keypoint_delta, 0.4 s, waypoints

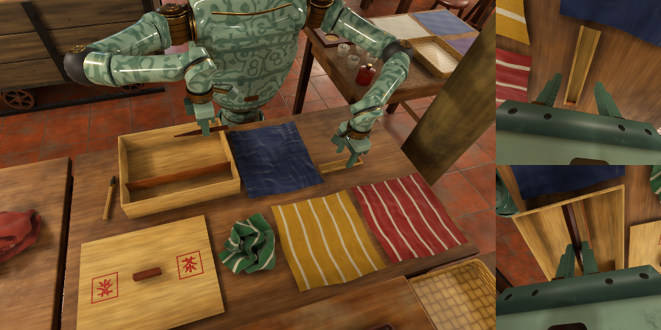R -108 618 594, 0 100 -1, 27 -1 -96, 14. L 349 764 615, 0 100 0, -30 0 95, 57. Base. Camera 813, 2 80 60, 100 -3 0

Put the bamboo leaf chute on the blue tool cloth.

R500500500502500496499500504 L499533501504501493500501505 B500500500
